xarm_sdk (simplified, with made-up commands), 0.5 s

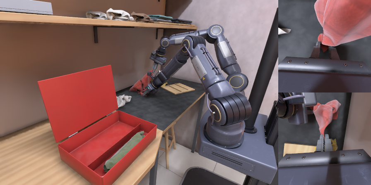R 606 -178 184, 34 0 -94, 94 -1 34, 2. L 617 -97 17, 66 -10 -74, -15 -99 0, 24. Base. Camera 57 845 471, 51 -77 -38, -83 -56 2
right.set_servo_cartesian([605.9, -177.8, 184.0, 160.0, 0.1, 89.6])
right.set_gripper_position(15)
left.set_servo_cartesian([617.2, -96.7, 17.1, 179.7, -42.0, -8.4])
left.set_gripper_position(182)
base.move(0.0, 0.0, 0.0)

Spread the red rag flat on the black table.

right.set_servo_cartesian([606.0, -177.9, 184.0, 160.1, 0.1, 89.6])
right.set_gripper_position(13)
left.set_servo_cartesian([617.2, -96.0, 15.3, 180.2, -42.0, -8.8])
left.set_gripper_position(122)
